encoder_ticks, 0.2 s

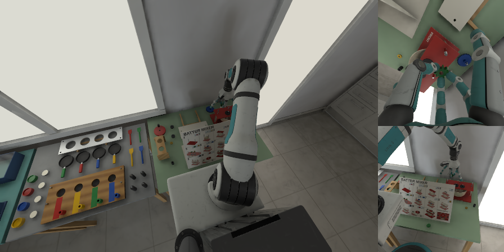R joints 27 54 77 0 49 -8, 630 -289 1017, -1 0 -100, 95 -32 -1, 22, tips 0 -19 146, 90 -29 145, 11 16 146, -11 15 146, -100 -33 140. Torso joints 860. Base. Camera 12 165 1794, 54 -16 -83, -28 -96 0
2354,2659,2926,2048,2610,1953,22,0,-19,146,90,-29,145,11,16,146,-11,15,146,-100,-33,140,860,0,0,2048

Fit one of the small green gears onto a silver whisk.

2394,2667,2916,2044,2612,1866,7,0,-9,141,90,-29,145,6,8,141,-7,7,142,-100,-32,140,860,0,0,2048
